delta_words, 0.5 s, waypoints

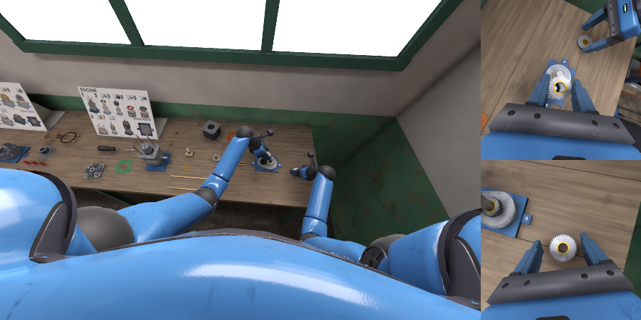R 331 825 411, -18 84 51, 94 0 34, 74. L 144 726 457, 56 82 8, 15 0 -99, 44. Base. Head 5 60. Camera 860, 0 87 50, 100 0 0

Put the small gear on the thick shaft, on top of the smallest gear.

R right 0 L right 34 down 29 away 6 cw 5 close 9 B500500500 E500499
